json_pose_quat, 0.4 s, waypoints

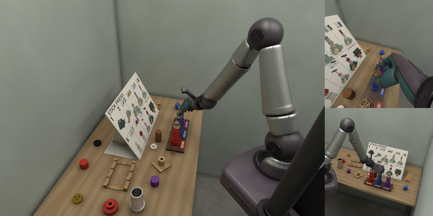R 560 65 166, 35 38 -85, 77 -64 3, 12, tips 16 28 124, 15 66 126, 7 44 67, -10 42 59, -22 41 54. Base. Camera -173 602 834, 70 -41 -58, -48 -88 4
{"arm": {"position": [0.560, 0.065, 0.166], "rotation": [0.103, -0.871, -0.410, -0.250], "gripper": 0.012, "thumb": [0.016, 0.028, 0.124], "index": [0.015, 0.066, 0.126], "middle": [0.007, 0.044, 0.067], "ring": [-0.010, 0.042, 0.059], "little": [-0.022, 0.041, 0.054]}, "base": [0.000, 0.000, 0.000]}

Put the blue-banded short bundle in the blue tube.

{"arm": {"position": [0.560, 0.064, 0.164], "gripper": 0.000, "thumb": [0.015, 0.033, 0.123], "index": [0.015, 0.060, 0.124], "middle": [0.007, 0.045, 0.067], "little": [-0.021, 0.040, 0.054]}}
